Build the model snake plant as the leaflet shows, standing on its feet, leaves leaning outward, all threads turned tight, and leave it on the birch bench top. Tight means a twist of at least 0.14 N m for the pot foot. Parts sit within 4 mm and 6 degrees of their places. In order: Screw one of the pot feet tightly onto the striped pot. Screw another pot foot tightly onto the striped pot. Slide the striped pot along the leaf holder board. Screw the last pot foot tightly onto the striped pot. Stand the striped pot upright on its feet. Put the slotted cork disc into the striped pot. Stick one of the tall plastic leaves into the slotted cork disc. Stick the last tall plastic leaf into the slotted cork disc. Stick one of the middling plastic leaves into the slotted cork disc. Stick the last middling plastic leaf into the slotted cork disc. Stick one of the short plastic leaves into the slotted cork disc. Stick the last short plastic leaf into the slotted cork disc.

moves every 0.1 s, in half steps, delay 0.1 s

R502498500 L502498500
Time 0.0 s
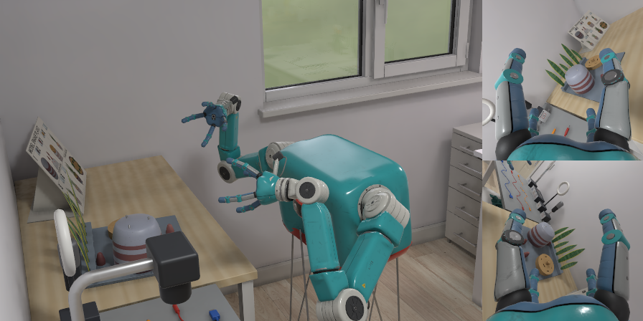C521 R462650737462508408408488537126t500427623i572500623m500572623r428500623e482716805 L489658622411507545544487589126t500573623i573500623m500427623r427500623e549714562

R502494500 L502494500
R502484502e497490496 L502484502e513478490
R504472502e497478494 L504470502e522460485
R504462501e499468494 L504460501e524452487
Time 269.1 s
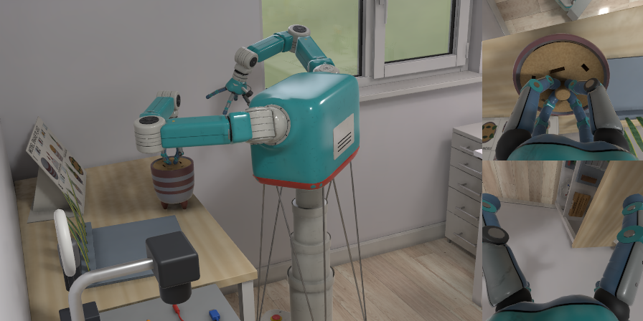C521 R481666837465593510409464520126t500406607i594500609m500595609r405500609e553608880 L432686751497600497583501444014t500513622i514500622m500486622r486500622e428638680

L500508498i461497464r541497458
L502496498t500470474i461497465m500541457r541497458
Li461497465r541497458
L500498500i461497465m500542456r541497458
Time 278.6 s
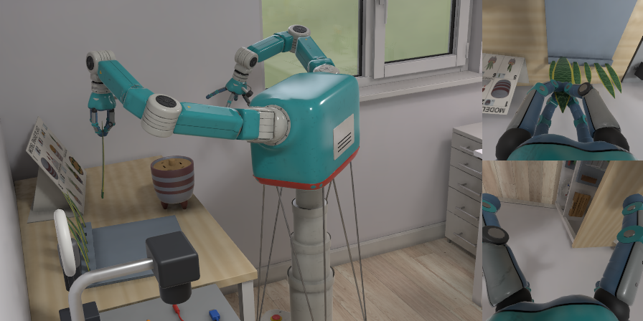C521 R481666837465593510409464520126t500406607i594500609m500595609r405500609e553608880 L394636698492600498590506456000t500506622i507500622m500493622r493500623e443610649

L581450577505494491500e505452527
L578454581503494490500e499456538
L570462584503492490500e498458544
L562470585503492490500i469501474e495464552
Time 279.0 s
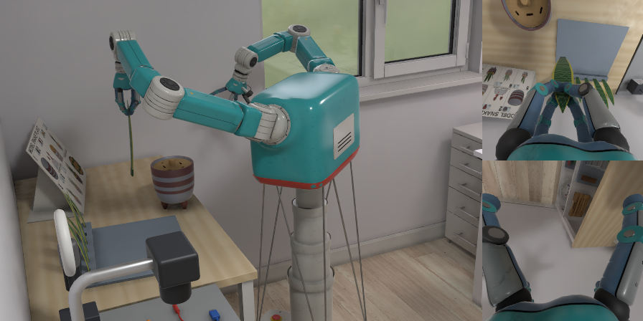C521 R481666837465593510409464520126t500406607i594500609m500595609r405500609e553608880 L411626715498600500592502461000t500506622i507500622m500493622r493500623e443600657

L544482584503494490500e489478557
L527496584503494492500e484488562
L516504579503496494500
L511508570503496494500i469501473r530501474
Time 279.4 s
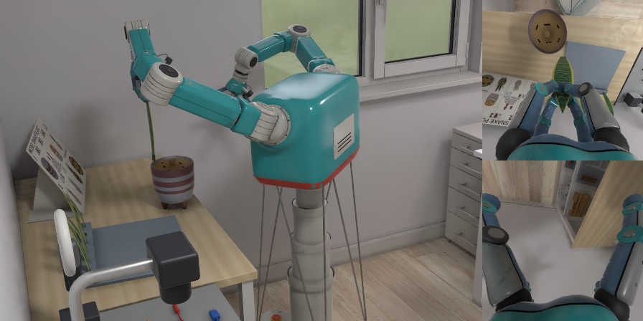C521 R481666837465593510409464520126t500406607i594500609m500595609r405500609e553608880 L420624734504600502594496466000t500506622i507500622m500493622r493500623e440596670

L509514556503496494500
L505520541502498496500
L503524523
L503526506
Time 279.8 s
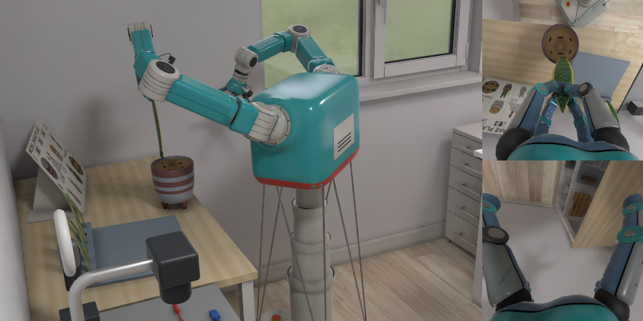C521 R481666837465593510409464520126t500406607i594500609m500595609r405500609e553608880 L421628745508600503594494467000t500506622i507500622m500493622r493500623e438598678

L502516498i469501473r530501474
Li469501473r530501474
Li469501473r530501475
Li469501473r530501475
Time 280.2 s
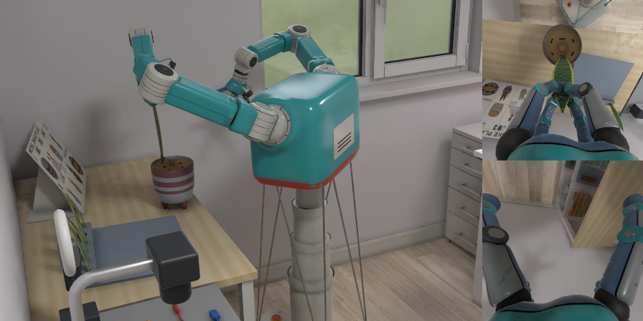C521 R481666837465593510409464520126t500406607i594500609m500595609r405500609e553608880 L421631745508600503594494467000t500506622i507500622m500493622r493500623e437599677

Li469501473r530501475
Li469501473r530501475
L502498500i469501473r530501475
L502504500i469501473r530501475
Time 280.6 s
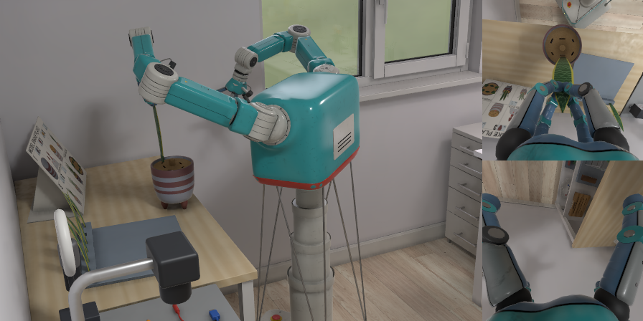C521 R481666837465593510409464520126t500406607i594500609m500595609r405500609e553608880 L421631745508600503594494467000t500506622i507500622m500493622r493500623e437599677

L502510502i469501473r530502475
L502512502i469501473r530502475
L502510502i469502473r530502475
Li469502473r530502475
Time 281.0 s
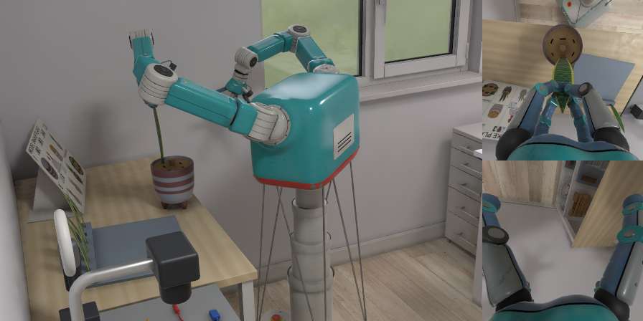C521 R481666837465593510409464520126t500406607i594500609m500595609r405500609e553608880 L421634746508600503594494467000t500506622i507500622m500493622r493500623e437600677

L502500498i469502473r530502475
Li469502473r530502475
Li469502473r530502475
Li469502473r530502475
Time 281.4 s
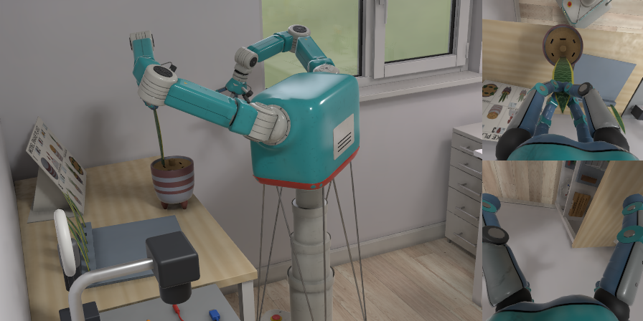C521 R481666837465593510409464520126t500406607i594500609m500595609r405500609e553608880 L422635746508600503594494467000t500506622i507500622m500493622r493500623e437600677

L504500501i469502473r530502475
L506502501i469502473r530502475
L506506501i469502473r530502475
L502508498i469502473r530502475
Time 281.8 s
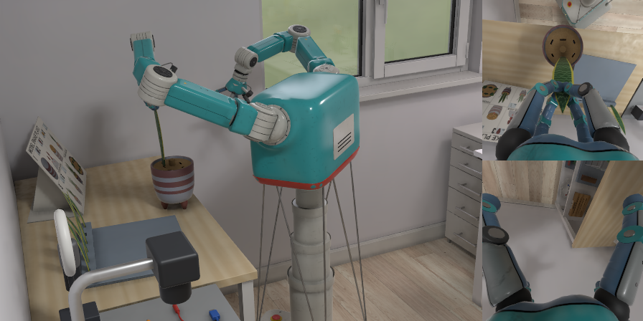C521 R481666837465593510409464520126t500406607i594500609m500595609r405500609e553608880 L422636746508600503594494467000t500506622i507500622m500493622r493500623e437601677

L500508498i469502473r530502475
L502508500i469502473r530502475
L502508500i469502473r530502475
L502508498i469502473r530502475
